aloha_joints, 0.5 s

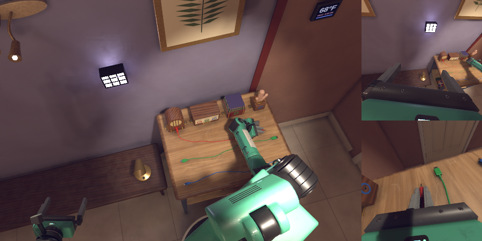R joints 9 9 24 59 -49 -82 -70, 367 -616 835, -42 -69 -59, -85 53 -2, 11. L joints -1 70 27 129 -87 64 -9, 501 367 1445, 68 -52 -53, -64 -76 -8, 110. Torso joints 928. Base. Camera 92 154 2381, 37 -26 -89, -64 -77 -5
[-0.023, 1.218, 0.475, 2.248, -1.521, 1.119, -0.162, 1.00, 0.149, 0.153, 0.419, 1.033, -0.861, -1.434, -1.222, 0.10, 0.928, 0.000, 0.000, 0.000]

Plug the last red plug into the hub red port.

[-0.024, 1.216, 0.478, 2.249, -1.521, 1.120, -0.162, 1.00, 0.039, 0.117, 0.387, 1.318, -0.851, -1.437, -1.428, 0.00, 0.928, 0.000, 0.000, 0.000]
